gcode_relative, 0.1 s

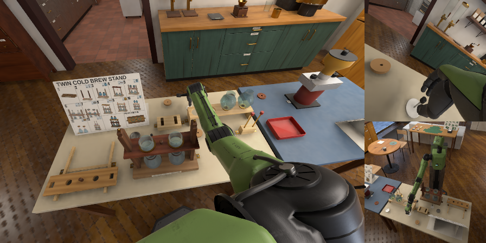R 687 -351 54, 6 -3 -100, 90 -43 6, 28, tips 15 25 124, 24 69 125, 6 68 125, -10 40 66. Base. Head -25 52. Camera 118 -32 685, 56 -26 -79, -42 -91 0

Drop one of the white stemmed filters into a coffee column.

G91 G1 X0.0 Y0.0 Z0.0 A0.0 B0.0 C0.0 S17.7
M100 (thumb) -0.1 3.5 0.5
M100 (index) -1.0 -1.5 0.0
M100 (middle) -1.0 -2.0 0.5
